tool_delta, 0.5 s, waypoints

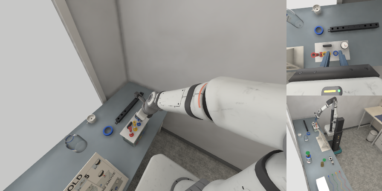R -29 504 320, -40 88 25, 53 0 85, 28. Base. Head 33 46. Camera 755, 0 72 69, 100 0 0

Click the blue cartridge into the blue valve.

R462462447499499500551
